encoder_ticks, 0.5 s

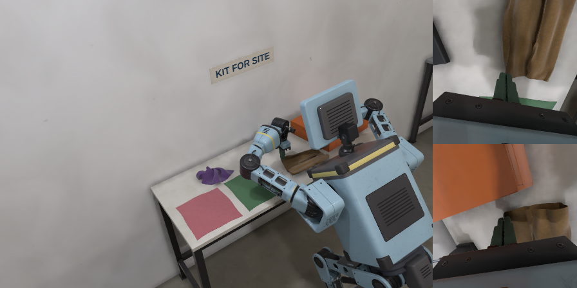R joints 146 33 -92 123 -99 95 2, 501 -127 31, 42 -11 -90, -90 3 -43, 2. L joints 143 27 -85 97 -75 97 -27, 519 91 62, 0 -4 -100, -99 15 -1, 1. Torso joints 216. Base. Camera -668 1016 1213, 75 -34 -56, -49 -86 -13
3704,2428,1000,3447,923,3125,2066,2,3672,2358,1078,3156,1197,3152,1746,1,216,0,0,2048

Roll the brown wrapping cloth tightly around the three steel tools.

3693,2430,992,3482,906,3126,2100,0,3658,2355,1071,3149,1182,3142,1739,0,216,0,0,2048
